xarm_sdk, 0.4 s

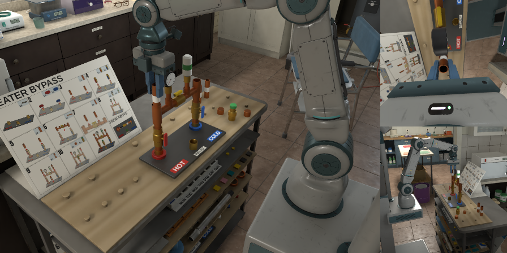R 534 73 263, 0 -1 -100, -99 11 0, 22. Base. Camera 55 705 696, 41 -71 -58, -86 -51 2
arm.set_servo_cartesian([534.0, 73.4, 263.0, 179.8, -0.4, -96.1])
arm.set_gripper_position(168)
base.move(0.0, 0.0, 0.0)

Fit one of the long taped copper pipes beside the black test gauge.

arm.set_servo_cartesian([534.0, 73.5, 260.9, 179.8, -0.4, -96.0])
arm.set_gripper_position(260)
